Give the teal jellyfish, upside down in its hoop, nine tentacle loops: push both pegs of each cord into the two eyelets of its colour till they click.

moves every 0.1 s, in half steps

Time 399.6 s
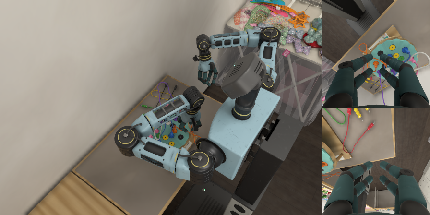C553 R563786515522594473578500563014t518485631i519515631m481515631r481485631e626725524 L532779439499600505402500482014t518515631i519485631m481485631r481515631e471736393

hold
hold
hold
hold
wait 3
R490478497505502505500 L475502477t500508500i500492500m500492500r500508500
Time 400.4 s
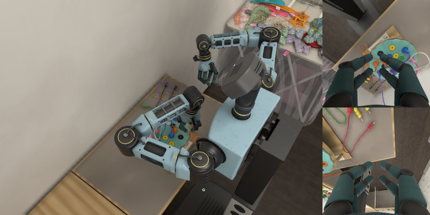C553 R563786515522594473578500563014t518485631i519515631m481515631r481485631e627725524 L532779439499600505402500482014t518515631i519485631m481485631r481515631e471736393

R476460497511504507500 L447504457
R450462498520510515500 L417506435498500500500
R426478497530514522500 L399508423
R412500497535516526500 L389508416496500500500
R407516499539518529500 L385508415
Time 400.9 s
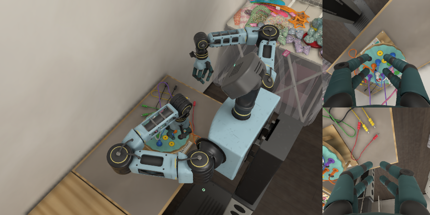C553 R555781515513598483581499559014t518485631i519515631m481515631r481485631e623722525 L519780431500600505402500482029t518523631i519477631m481477631r481523631e465738372

R409530499541518529500 L386508413496500500500
R411540499543520527500 L386508413
R418552496543518527500e433482508 L386508413496500501500
R424562495545518526500 L386510413496500501500
R436574494545518526500e423504507 L386508413
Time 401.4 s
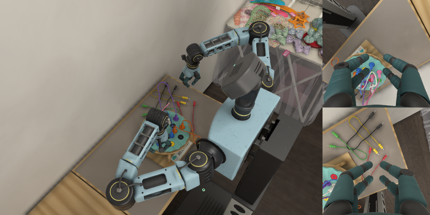C553 R536789516495599513588499547014t518485631i519515631m481515631r481485631e611718527 L495782413500600503402501482030t518523631i519477631m481477631r481523631e470737340

R448584494545518524500e422520509 L386508413496500501500
R463592491545518524500 L384508413
R475598491545518524500e413548501 L386508413496500501500
R485602490546518522500e412566497 L391508418
R493604489548518520500 L399506423
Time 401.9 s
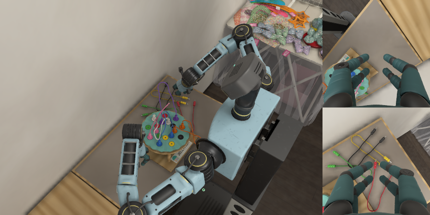C553 R528806516485589543594498535014t518485631i519515631m481515631r481485631e595724527 L473784397501600501402501482030t518523631i519477631m481477631r481523631e481734321

R499606488548516520500 L415506437498500502500
R503604488546516518500 L434504450
R503594488535512514500 L458502467
R505578491523508509500
R505552495
